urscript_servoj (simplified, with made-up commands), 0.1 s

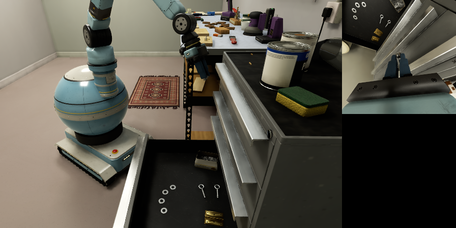R joints 15 34 16 101 -20 19 22, 922 -39 558, 47 1 -88, 13 99 8, 11. Camera 1328 -827 879, -52 69 -51, 80 59 -1
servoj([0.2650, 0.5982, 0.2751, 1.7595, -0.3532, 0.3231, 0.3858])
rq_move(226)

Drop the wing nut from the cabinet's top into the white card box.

servoj([0.3307, 0.6788, 0.3442, 1.7937, -0.4003, 0.2057, 0.2509])
rq_move(254)
